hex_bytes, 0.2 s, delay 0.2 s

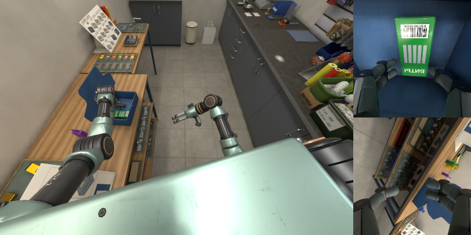R 6 605 343, -72 70 -3, -59 -62 -52, 50, tips 0 -34 131, 12 33 132, -12 33 132. L -412 684 445, -21 97 9, -7 7 -99, 67, tips 0 45 145, 12 -40 146, -12 -40 146. Base. Camera 709, 0 86 51, 100 0 0

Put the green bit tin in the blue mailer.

8008008008008008009B48008008008008008008008008007B97E96C9800800800720800800800800800800800800800800800800
